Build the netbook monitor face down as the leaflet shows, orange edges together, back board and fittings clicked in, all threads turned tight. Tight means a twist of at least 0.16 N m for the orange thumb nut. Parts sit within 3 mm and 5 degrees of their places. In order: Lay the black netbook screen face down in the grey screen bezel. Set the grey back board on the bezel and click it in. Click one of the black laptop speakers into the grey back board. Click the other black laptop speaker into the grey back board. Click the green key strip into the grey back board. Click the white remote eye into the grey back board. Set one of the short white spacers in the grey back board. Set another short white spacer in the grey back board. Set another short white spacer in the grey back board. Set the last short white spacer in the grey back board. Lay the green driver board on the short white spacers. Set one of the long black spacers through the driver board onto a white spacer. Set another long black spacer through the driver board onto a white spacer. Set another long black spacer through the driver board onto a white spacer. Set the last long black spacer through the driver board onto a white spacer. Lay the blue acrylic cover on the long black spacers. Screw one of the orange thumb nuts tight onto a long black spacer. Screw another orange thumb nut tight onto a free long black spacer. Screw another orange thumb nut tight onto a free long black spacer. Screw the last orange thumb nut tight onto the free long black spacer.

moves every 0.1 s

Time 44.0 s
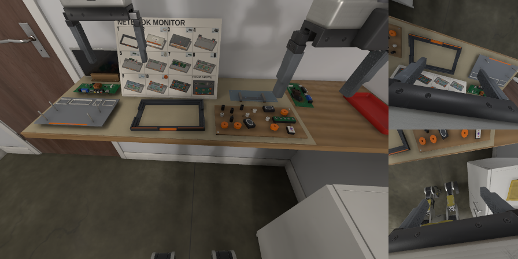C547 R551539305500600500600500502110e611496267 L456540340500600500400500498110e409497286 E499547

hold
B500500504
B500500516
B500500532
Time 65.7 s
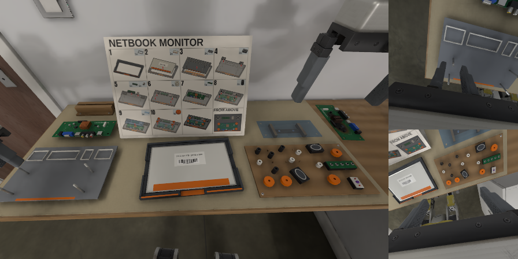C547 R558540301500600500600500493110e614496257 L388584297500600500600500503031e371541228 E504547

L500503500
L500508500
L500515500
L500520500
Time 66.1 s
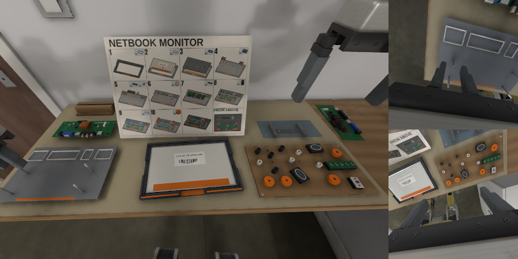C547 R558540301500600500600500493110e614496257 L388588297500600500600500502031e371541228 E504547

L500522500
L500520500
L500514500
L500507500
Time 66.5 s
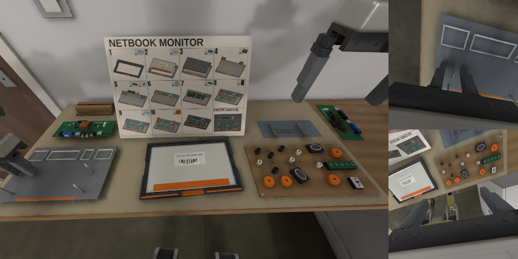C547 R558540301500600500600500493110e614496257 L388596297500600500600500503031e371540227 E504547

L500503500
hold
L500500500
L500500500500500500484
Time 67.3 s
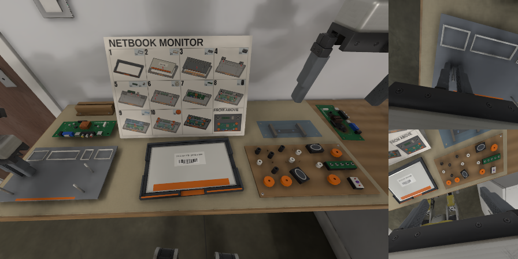C547 R558540301500600500600500493110e614496257 L388597297500600500600500502015e371540227 E504547

hold
hold
hold
L501498500
L502496500
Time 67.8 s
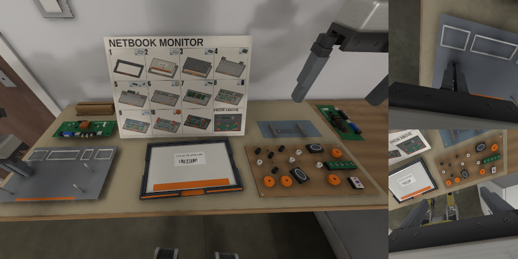C547 R558540301500600500600500493110e614496257 L388596297499600500600501503004e371540227 E504547

L507493501
L514492501
L522492501500499499500e499499507
L529493501e499497512
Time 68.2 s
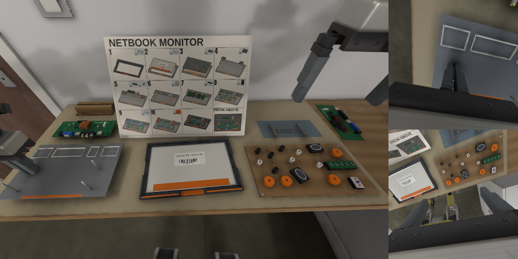C547 R558539301500600500600500493110e614496257 L395593298500600500600500504004e371539229 E504547

L535495502
L541497502
L543499502500499499500
L544500502
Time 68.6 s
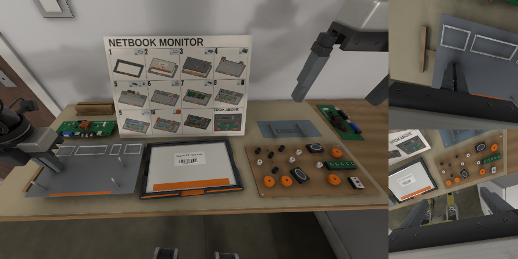C547 R558539301500600500600500493110e614496257 L413592299499600500600501505004e370534239 E504547

L544500502
L544499503
L543499503500499499500
L543499502
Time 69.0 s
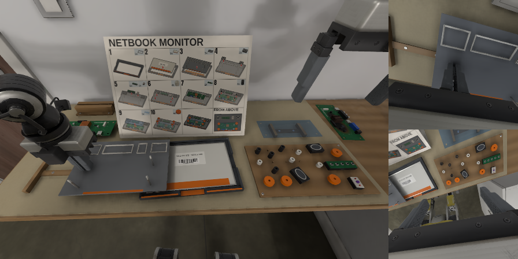C547 R558539301500600500600500493110e614496257 L432592299499600499600501506004e373526256 E504547

L544499502
L544499502
L544499503500499499500
L543499502e531486541
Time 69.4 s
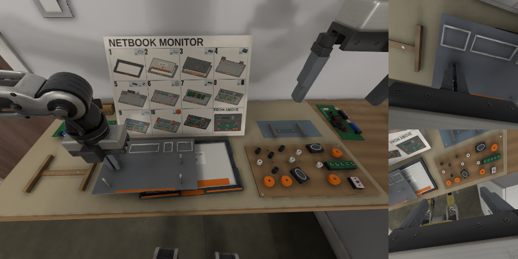C547 R558539301500600500600500493110e614496257 L451592300499600499600501507004e384519276 E504547

L543499502e534487538
L542499502500499498500e534491533
L539500502
L535501502
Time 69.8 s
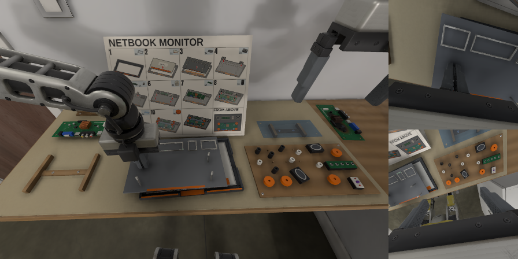C547 R558539301500600500600500493110e614496257 L468593301500600499600500508004e399515291 E504547

L528503501
L520503501
L512502501
L506501501
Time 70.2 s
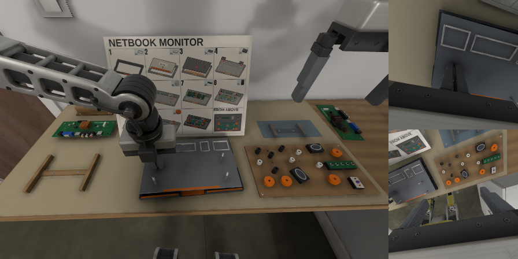C547 R558539301500600500600500493110e614496257 L476594301500600499600500508004e408516298 E504547

hold
L500500500
hold
L500500500501499500500
hold
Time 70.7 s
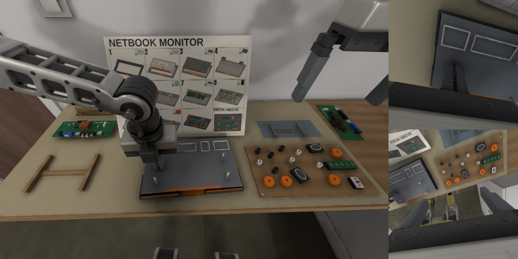C547 R558539301500600500600500493110e614496257 L476594301500600500600500509004e408516298 E504547

L500499500
hold
L500501500
L500504500
L500506500
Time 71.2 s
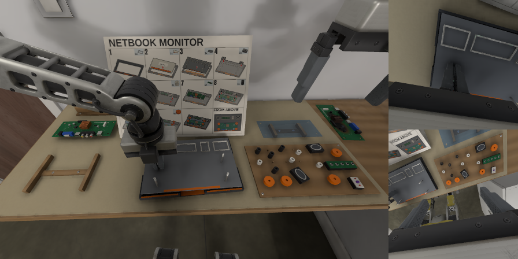C547 R558539301500600500600500493110e614496257 L476595301500600500600500508004e408516298 E504547

L500505500
L500504499
L500504499500500500510
L499502500499500500506
